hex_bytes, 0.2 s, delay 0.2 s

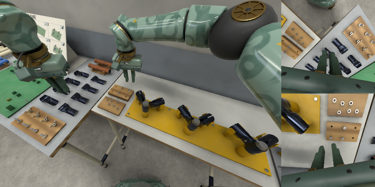R -49 345 378, 2 100 1, -99 2 13, 20. L -277 283 259, 0 100 1, -99 1 -15, 9. Base. Head 0 50. Camera 450, 0 77 64, 100 0 0

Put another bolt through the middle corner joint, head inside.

808809863800800800D28800800800800800800FFF800800800800800
